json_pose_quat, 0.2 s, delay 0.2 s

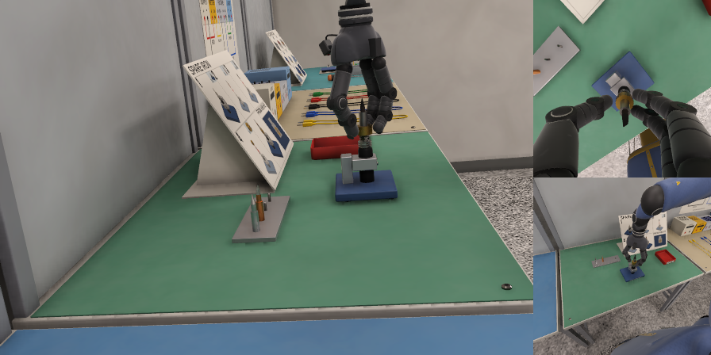R 536 -15 130, 0 1 -100, -55 -84 -1, 31, tips 0 -27 176, 15 26 177, -15 26 178. Base. Camera 353 1046 337, 33 -91 -26, -95 -31 -11
{"arm": {"position": [0.536, -0.015, 0.130], "rotation": [0.004, -0.958, 0.286, 0.002], "gripper": 0.031, "thumb": [0.000, -0.027, 0.176], "index": [0.015, 0.026, 0.177], "middle": [-0.015, 0.026, 0.178]}, "base": [0.000, 0.000, 0.000]}

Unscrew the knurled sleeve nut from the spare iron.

{"arm": {"position": [0.537, -0.016, 0.130], "rotation": [0.003, -0.774, 0.633, 0.001], "thumb": [0.000, -0.028, 0.177]}}
